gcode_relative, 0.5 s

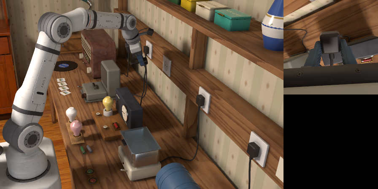R 626 309 1141, 40 16 -90, -22 -94 -27, 35. Camera 102 -1131 1730, 31 84 -45, 94 -33 3

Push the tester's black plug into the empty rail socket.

G91 G1 X-4.4 Y-0.6 Z9.9 A2.9 B10.3 C0.3 S1.3
